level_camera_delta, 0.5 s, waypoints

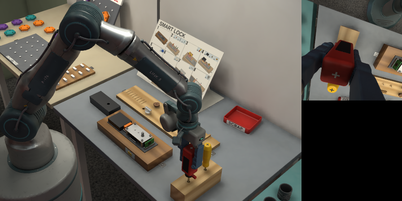R 109 982 975, -1 100 1, -67 -1 74, 41. Camera 1158, 0 61 80, 100 1 0

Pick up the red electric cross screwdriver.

R496420507500500500491
